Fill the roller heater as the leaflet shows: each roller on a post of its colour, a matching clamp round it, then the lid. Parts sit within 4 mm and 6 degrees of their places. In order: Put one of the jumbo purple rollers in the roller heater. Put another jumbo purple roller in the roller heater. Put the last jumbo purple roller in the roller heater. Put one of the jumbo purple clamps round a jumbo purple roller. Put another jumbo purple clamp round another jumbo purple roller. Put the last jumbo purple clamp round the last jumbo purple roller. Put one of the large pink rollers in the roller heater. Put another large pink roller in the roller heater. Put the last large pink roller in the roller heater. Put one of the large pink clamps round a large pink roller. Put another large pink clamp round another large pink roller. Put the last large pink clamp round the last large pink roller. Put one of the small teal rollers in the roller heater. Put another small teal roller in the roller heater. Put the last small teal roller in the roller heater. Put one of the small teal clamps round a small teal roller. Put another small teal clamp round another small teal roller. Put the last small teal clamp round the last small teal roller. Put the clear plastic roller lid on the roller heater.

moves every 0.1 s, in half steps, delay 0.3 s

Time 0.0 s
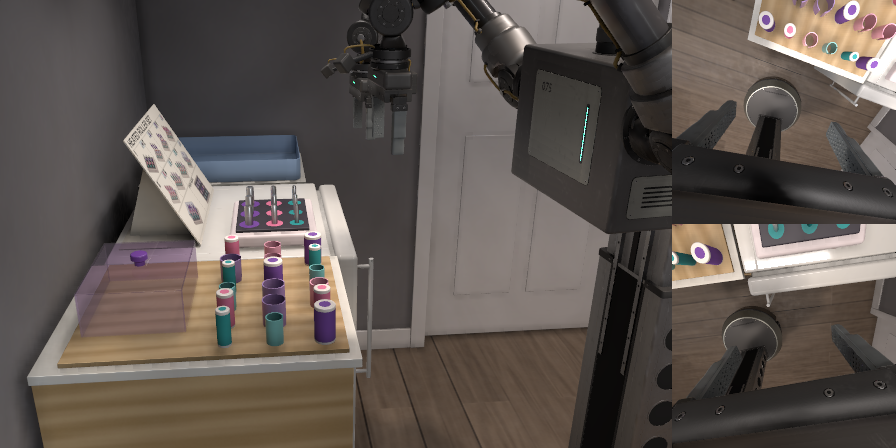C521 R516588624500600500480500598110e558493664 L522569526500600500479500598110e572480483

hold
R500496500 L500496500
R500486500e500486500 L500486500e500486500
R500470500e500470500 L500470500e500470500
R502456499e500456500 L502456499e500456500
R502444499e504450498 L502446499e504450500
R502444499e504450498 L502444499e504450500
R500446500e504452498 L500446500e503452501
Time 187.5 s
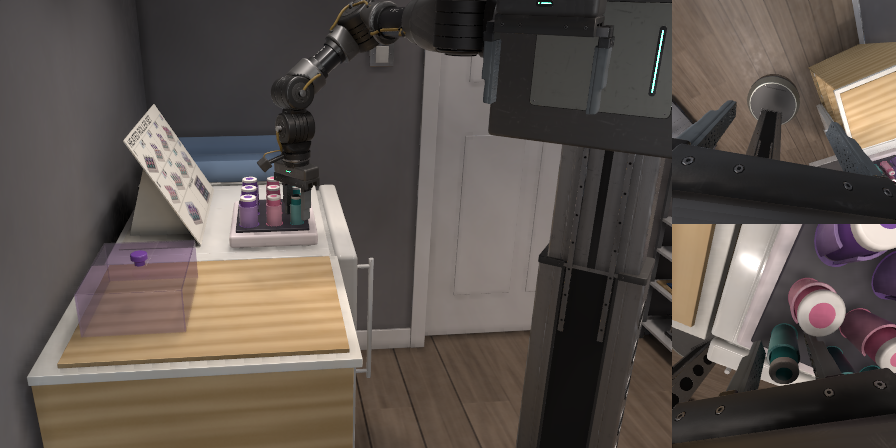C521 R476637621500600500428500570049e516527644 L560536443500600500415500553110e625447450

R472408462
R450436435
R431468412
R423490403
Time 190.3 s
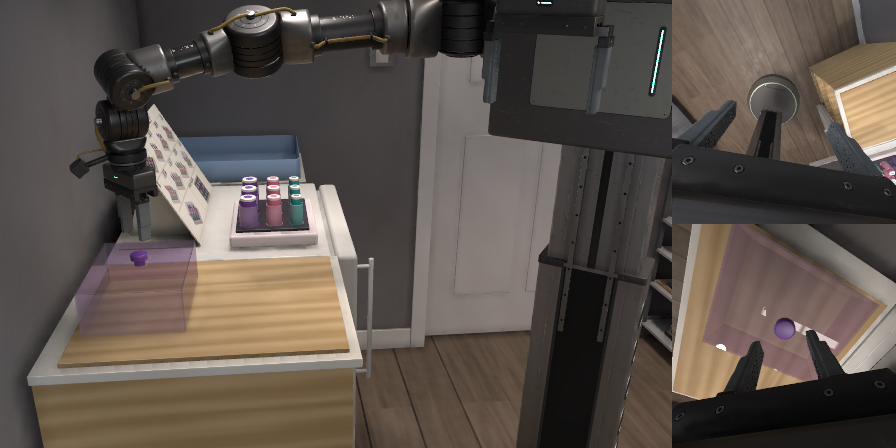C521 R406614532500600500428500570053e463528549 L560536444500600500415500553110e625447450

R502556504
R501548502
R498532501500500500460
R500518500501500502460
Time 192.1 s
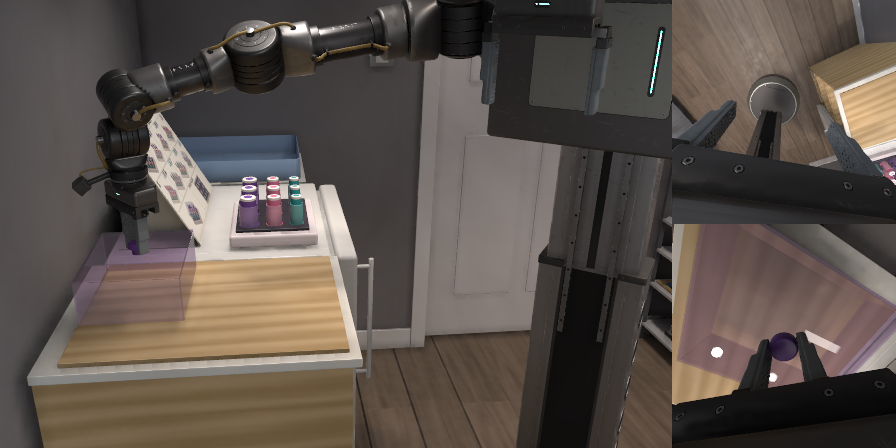C521 R406618533500600500428500570031e463529550 L559536443500600500415500553110e625447450

R566446550e512460637
R579474561e521484637
R584492562
R566498545
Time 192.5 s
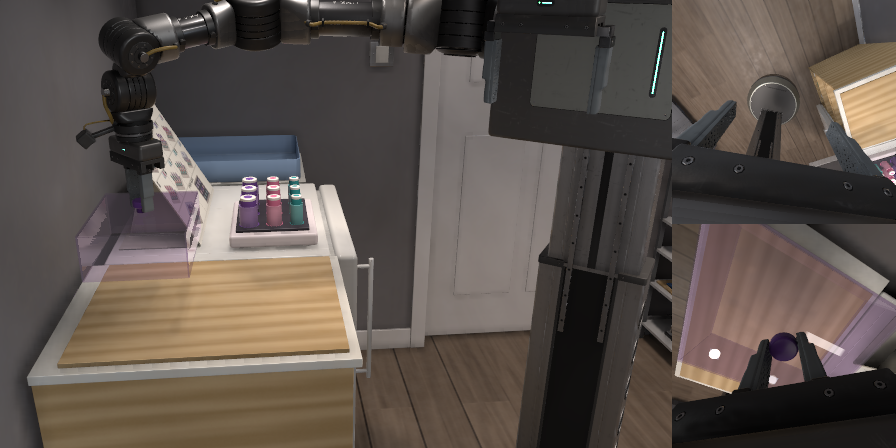C521 R413599538500600500428499570031e464516572 L560536443500600500415500553110e625447450

R544498531
R528496518
R523498518500500500500e512498532 Le498500501
R524498520e514496531
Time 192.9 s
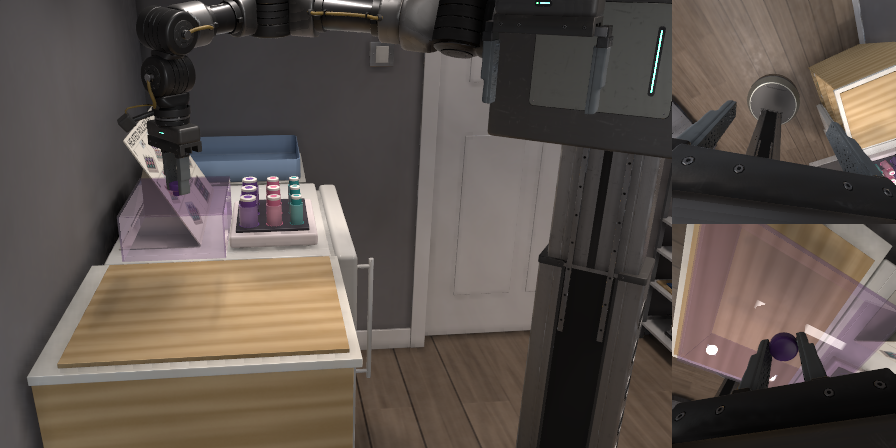C521 R427597548500600500428500570031e468518591 L560536444500600500415500553110e625447450

R527498521e514496531 Le499500498
R526500519e512502523
Re509500516
R506498504
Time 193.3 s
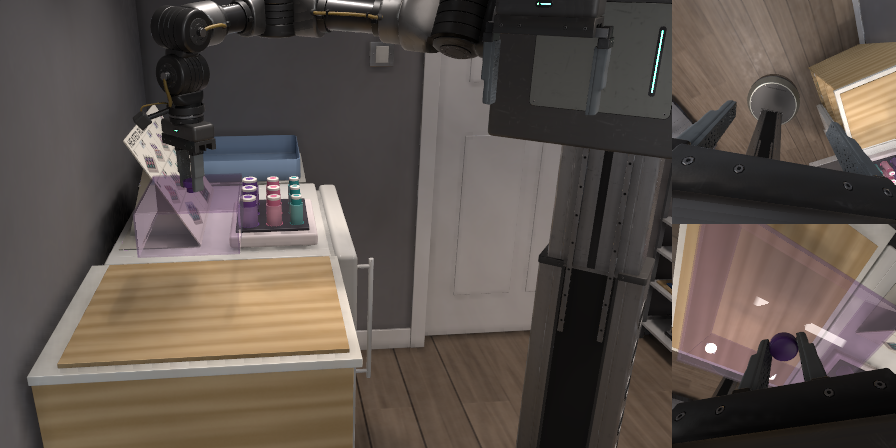C521 R431597552500600500428500570031e471517597 L560536443500600500415500553110e625447449

hold
hold
hold
R502496499
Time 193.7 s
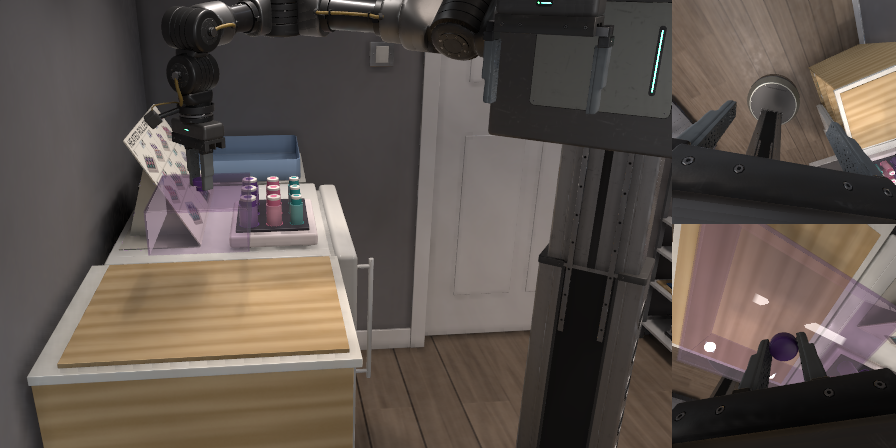C521 R434598554500600500428500570031e472518599 L560536443500600500415500553110e625447449

hold
hold
R504498498
R505502498
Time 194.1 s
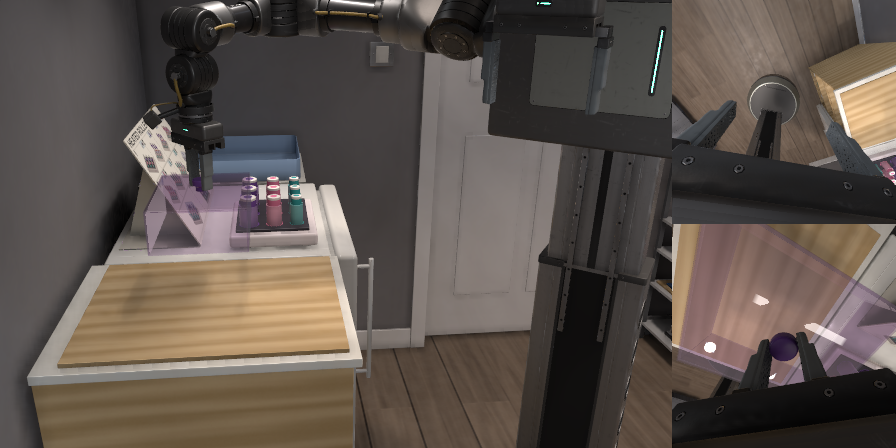C521 R434598554500600500428500570031e472517599 L560536443500600500415500553110e625447449

R507506497
R510508498
R512510497
R514512498
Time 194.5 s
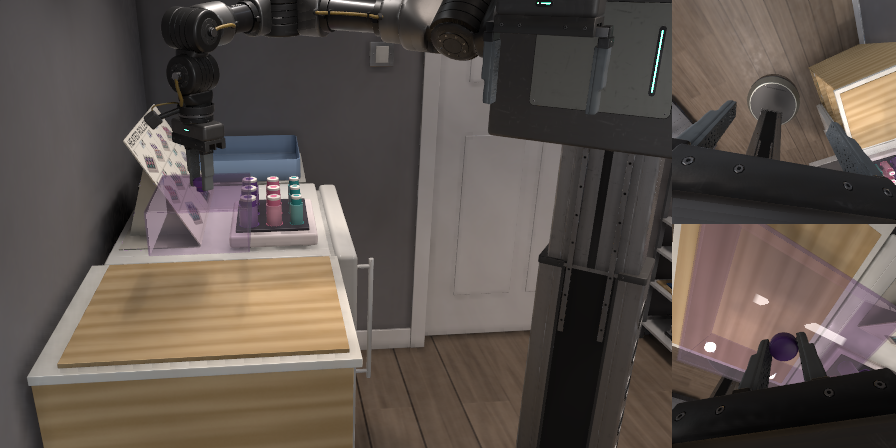C521 R434598554500600500428500570031e472518599 L560536443500600500415500553110e625447449

R516516497
R518516501
R520518502
R521516504
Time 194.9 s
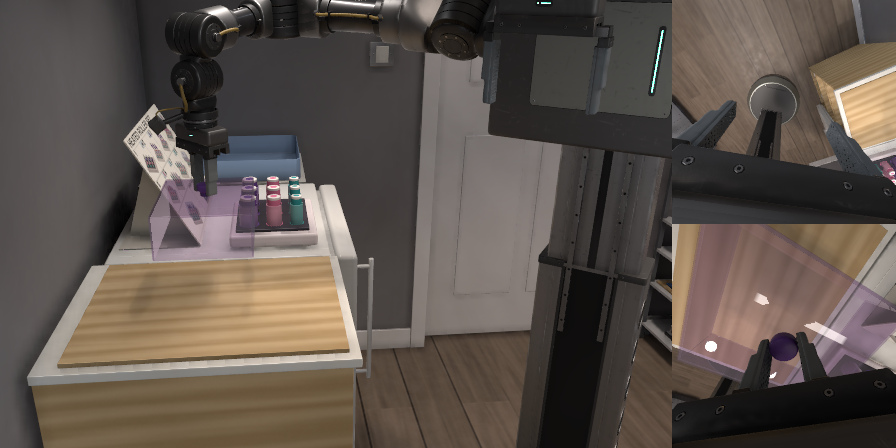C521 R437601553500600500428500570031e472519600 L560536443500600500415500553110e625447449

R521516504500502500500
R522516506
R522514510500502500500e506516515
R521512513500504500500e509516520
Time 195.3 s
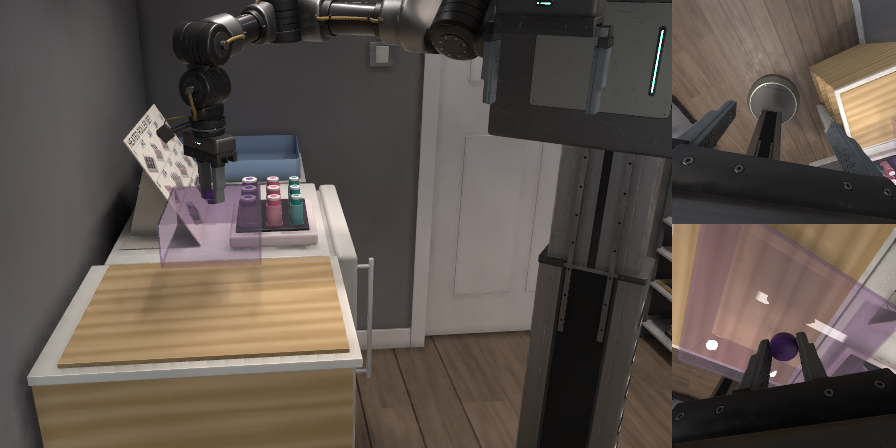C521 R440605554500600500428500570031e473522602 L560536443500600500415500553110e625447449

R522508515e510498518 Le499500498
R519506518500504500500e508494518
R520504522e511486519 Le500502500
R519500524500504500500e513488525
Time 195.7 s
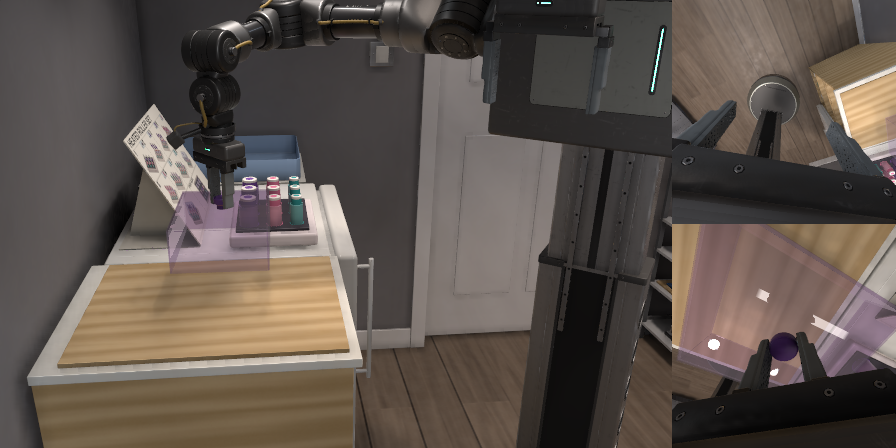C521 R444608555500600500430500571031e475525605 L560536443500600500415500553110e625447449

R518496527500504500500e513484525 Le500502500
R513490525e512482523
R510488522500502500500e509480516 Le499500498
R508484518500502500500e508478514 Le501500506
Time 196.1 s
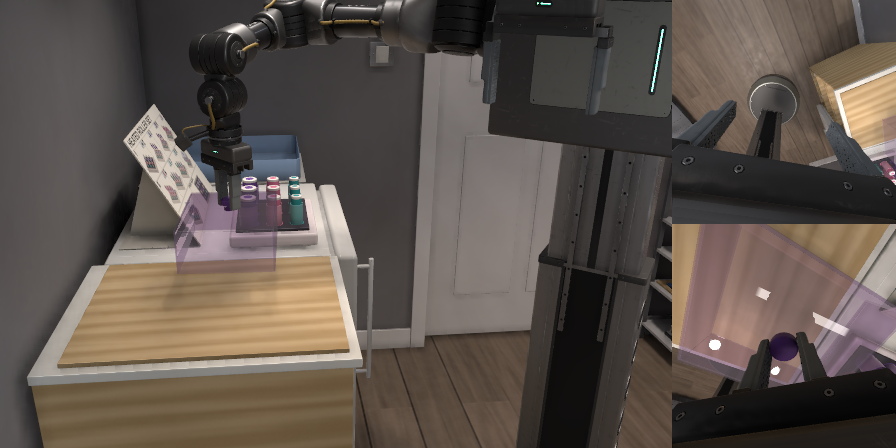C521 R447609559500600500432500573031e477523609 L560536443500600500415500553110e625447449

R508484518e511474510
R505480515e509474511
R503478512e507474506
R502478510e505470502
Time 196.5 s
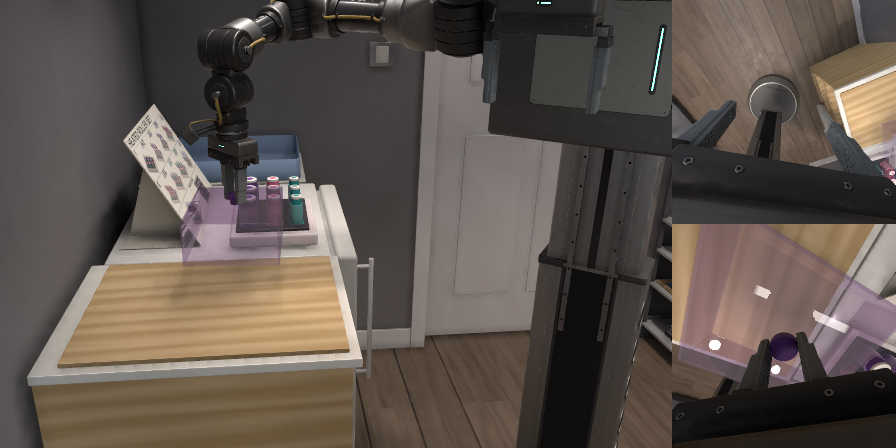C521 R449607563500600500433500574031e479518612 L560536443500600500415500553110e625447450

R501478508500498500500e504470500
R502480504e504472500
R501478502500496500500e504472498
R502480499500496500500e501476497
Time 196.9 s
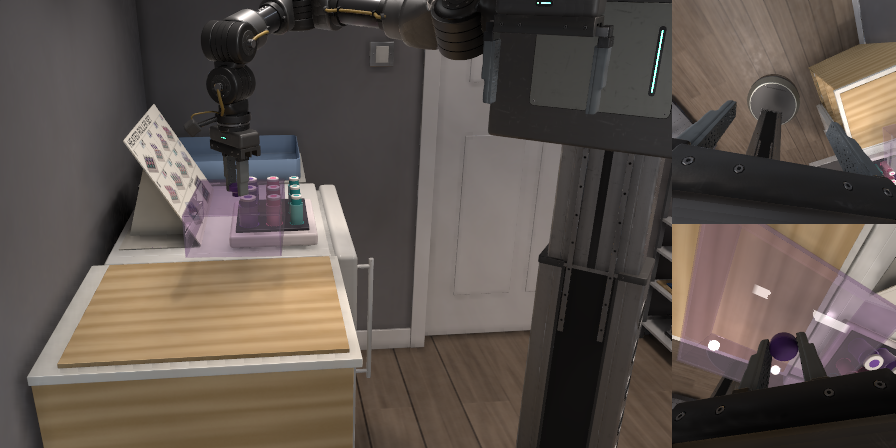C521 R450604566500600500433500574031e480513613 L560536443500600500415500553110e625447450

R502482499500496500500e500476496
R501484497500496500500e499478494
R502486495e499480494
R502486495500496500500e499482494
